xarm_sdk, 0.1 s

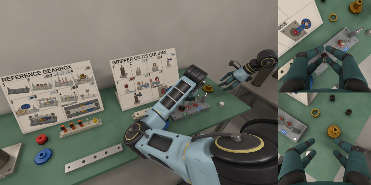R 448 -285 109, 41 26 -88, 54 -84 0, 46, tips 19 -32 131, 19 31 131, -19 31 131, -19 -31 131. L 451 -2 116, 36 -30 -88, -64 -76 -1, 3, tips 19 10 131, 19 -9 131, -19 -11 132, -19 11 132. Base. Camera 71 406 588, 70 -27 -66, -38 -93 -3
right.set_servo_cartesian([448.2, -285.0, 109.1, 179.8, -28.8, 32.9])
right.set_gripper_position(354)
right.move_thumb(18.6, -31.5, 130.8)
right.move_index(18.6, 31.2, 131.0)
right.move_middle(-18.6, 31.3, 130.8)
right.move_ring(-18.6, -31.3, 130.9)
left.set_servo_cartesian([450.6, -2.5, 115.5, -179.5, -27.9, -40.3])
left.set_gripper_position(23)
left.move_thumb(18.6, 9.7, 130.8)
left.move_index(18.6, -9.5, 131.2)
left.move_middle(-18.6, -11.1, 131.7)
left.move_ring(-18.6, 11.0, 131.6)
base.move(0.0, 0.0, 0.0)

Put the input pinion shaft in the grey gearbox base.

right.set_servo_cartesian([448.2, -285.1, 109.2, 179.7, -28.8, 33.0])
right.set_gripper_position(353)
right.move_thumb(18.6, -31.1, 130.9)
right.move_index(18.6, 31.4, 131.0)
right.move_middle(-18.6, 31.6, 130.8)
right.move_ring(-18.6, -31.6, 130.9)
left.set_servo_cartesian([450.3, -2.2, 115.4, -179.5, -27.8, -40.3])
left.set_gripper_position(66)
left.move_thumb(18.6, 15.2, 131.8)
left.move_index(18.6, -16.0, 131.2)
left.move_middle(-18.6, 3.8, 122.7)
left.move_ring(-18.6, -3.5, 122.6)
base.move(0.1, 0.2, 0.0)
